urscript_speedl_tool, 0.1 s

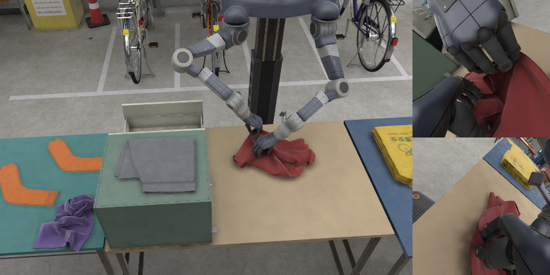R 199 1293 1318, -9 100 0, 100 9 2, 0, tips 16 44 122, 22 59 125, 5 57 124, -13 53 122, -27 55 109. L 247 1336 1223, -5 100 0, 100 5 6, 36, tips 15 -21 124, 21 -73 125, 4 -72 125, -12 -73 122, -27 -75 110. Base. Camera 2181, -2 71 70, 100 2 0

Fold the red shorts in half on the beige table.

speedl(in_tool([0.000, 0.000, 0.000, 0.00, 0.00, 0.00]), a=5) # right
rq_move(255) # right
set_thumb([0.000, 0.000, 0.000]) # right
set_index([0.000, 0.000, 0.000]) # right
set_middle([0.000, 0.000, 0.000]) # right
set_ring([0.000, 0.000, 0.000]) # right
set_little([0.000, 0.000, 0.000]) # right
speedl(in_tool([0.019, 0.001, -0.001, 0.00, 0.00, 0.00]), a=5) # left
rq_move(157) # left
set_thumb([0.000, 0.000, 0.000]) # left
set_index([0.000, 0.000, 0.000]) # left
set_middle([0.000, 0.000, 0.000]) # left
set_ring([0.000, 0.000, 0.000]) # left
set_little([0.000, 0.000, 0.000]) # left
set_base([0.000, 0.000, 0.00])
